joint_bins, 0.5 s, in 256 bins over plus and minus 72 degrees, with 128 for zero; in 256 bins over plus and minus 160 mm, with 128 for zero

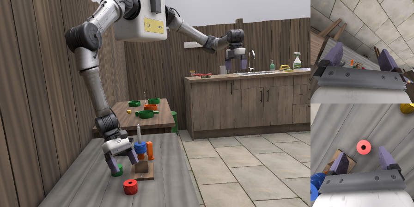R joints 25 62 -109 72 -51 -29 -20, 246 -549 819, 51 -10 -85, -21 -98 -1, 80. L joints 45 41 -59 105 59 -94 115, 485 210 1126, 1 -3 -100, 88 -47 3, 94. Torso joints 621. Base. Camera 780 -1154 1188, -52 83 -18, 85 52 -7

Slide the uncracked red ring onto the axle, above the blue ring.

125 123 131 115 104 134 144 218 128 128 128 128 128 128 128 255 128 128 128 128
